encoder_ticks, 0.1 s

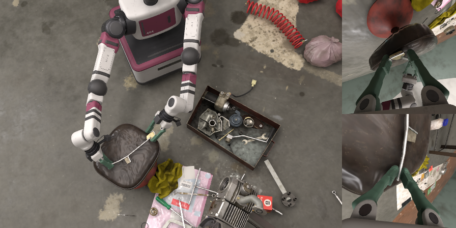R joints 56 47 40 59 -81 65, 617 -467 242, 51 28 -81, 84 3 54, 6. L joints 73 -16 14 -129 50 101, 554 -234 227, 21 -74 -64, 97 10 20, 40. Torso joints 22. Camera 1215 -266 2072, -36 8 -93, 38 92 -7
2680,2587,2503,2720,1130,2791,6,2882,1872,2207,576,2612,3195,40,22

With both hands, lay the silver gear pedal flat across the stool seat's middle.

2680,2587,2503,2721,1129,2791,0,2882,1871,2206,577,2611,3195,44,22
